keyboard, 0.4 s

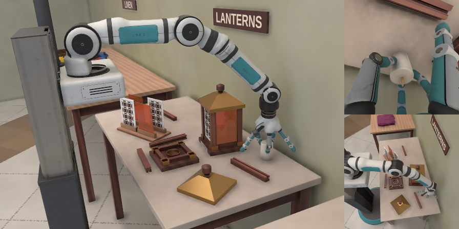R 352 670 1303, 2 99 14, 12 -14 98, 45, tips 0 -30 146, 103 -33 138, 18 25 146, -18 25 146, -102 -33 138. Base. Camera 730, -3 36 93, 100 7 0

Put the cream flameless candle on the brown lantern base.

> a1 r1 x15 index -5 1 3 little 8 2 5
